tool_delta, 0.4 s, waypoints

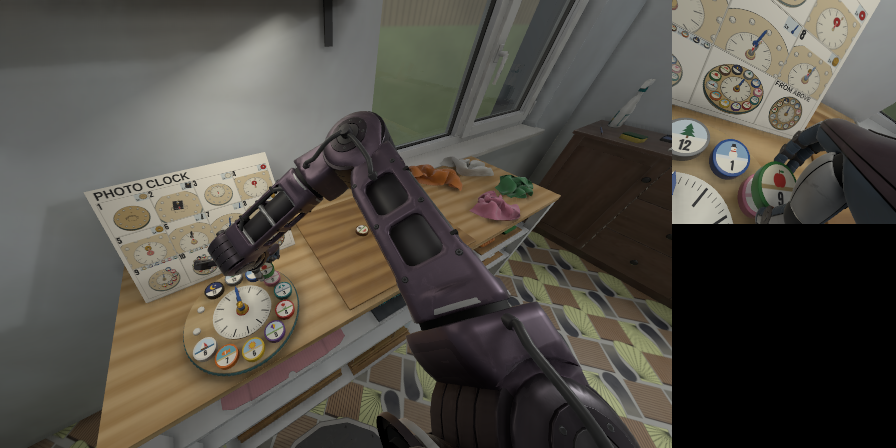R -183 467 346, 0 100 1, 2 -1 100, 39, tips 12 12 104, 20 63 105, 5 64 106, -8 36 47, -18 35 43. Base. Camera 555, 0 67 74, 100 0 0

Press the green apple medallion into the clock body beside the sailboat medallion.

R591408507501500495485t501523495i499489498m500488497r500499501l500500500 B500500500
